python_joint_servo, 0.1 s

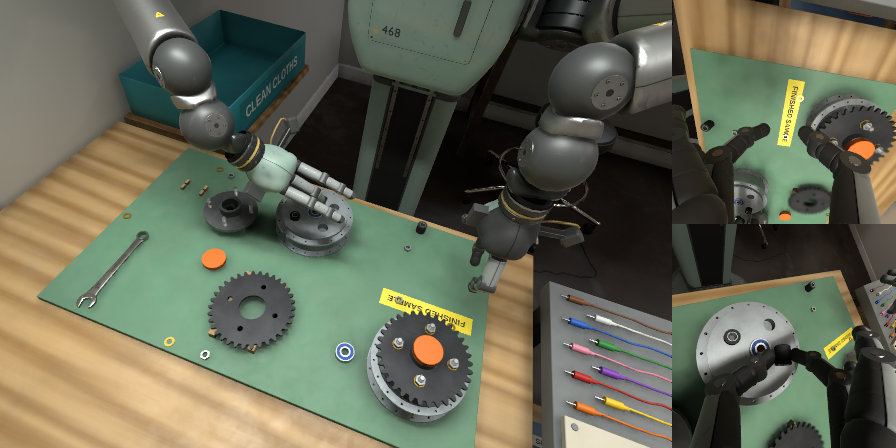R joints 95 53 -108 115 -48 33 83, 404 -90 115, -32 63 -71, 35 77 53, 14, tips 0 -18 144, 23 82 144, 0 13 146, -23 80 145. L joints 124 40 -125 119 -67 16 -10, 464 209 145, -1 0 -100, 100 9 -1, 32, tips 0 26 145, 23 -103 129, 0 -24 146, -23 -100 132. Torso joints 693. Base. Camera 869 65 626, -64 -15 -76, -34 94 10
right.servo_j([1.655, 0.927, -1.880, 2.002, -0.836, 0.575, 1.451])
right.gripper.move(0.014)
right.move_thumb(0.000, -0.018, 0.144)
right.move_index(0.023, 0.082, 0.144)
right.move_middle(0.000, 0.013, 0.146)
right.move_ring(-0.023, 0.080, 0.145)
left.servo_j([2.158, 0.692, -2.184, 2.084, -1.170, 0.288, -0.174])
left.gripper.move(0.032)
left.move_thumb(0.000, 0.026, 0.145)
left.move_index(0.023, -0.103, 0.129)
left.move_middle(0.000, -0.024, 0.146)
left.move_ring(-0.023, -0.100, 0.132)
torso.move(0.693)
base.move(0.000, 0.000, 0.000)

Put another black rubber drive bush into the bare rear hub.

right.servo_j([1.670, 0.949, -1.899, 2.046, -0.814, 0.546, 1.187])
right.gripper.move(0.000)
right.move_thumb(0.000, -0.003, 0.138)
right.move_middle(0.000, -0.009, 0.135)
left.move_thumb(0.000, 0.027, 0.144)
left.move_ring(-0.023, -0.104, 0.128)
